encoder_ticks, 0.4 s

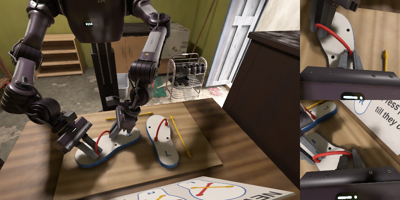R joints 51 17 -35 49 -56 -16 26, 706 -67 56, 41 59 -69, 82 -57 1, 13. L joints 80 10 -103 44 -51 32 40, 626 -8 45, -2 -57 -82, -100 3 1, 13. Torso joints 727. Camera 1031 9 511, -75 25 -61, 29 96 3
2625,2238,1652,2606,1408,1866,2348,13,2958,2165,881,2544,1463,2411,2502,13,727

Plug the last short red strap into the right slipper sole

2626,2227,1643,2569,1425,1881,2325,0,2958,2159,876,2534,1462,2416,2501,0,727
